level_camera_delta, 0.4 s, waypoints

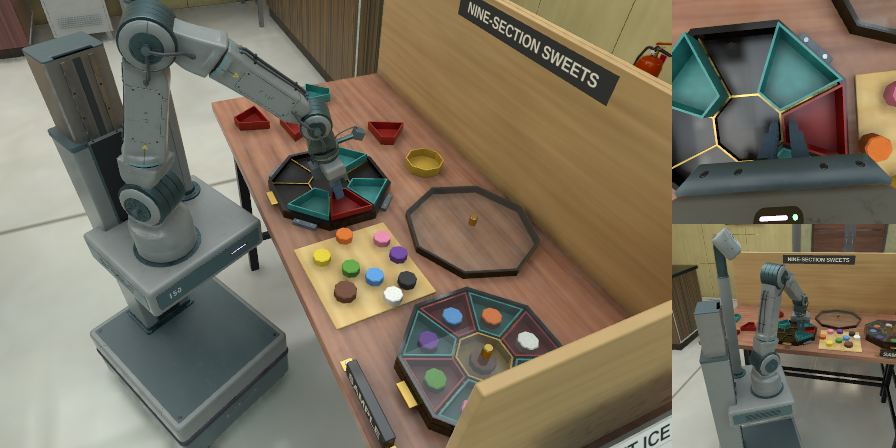R 23 755 911, 24 96 10, 40 0 -92, 15. Base. Camera 790, 2 69 72, 100 -3 0

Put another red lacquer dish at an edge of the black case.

R500487500 B500500500
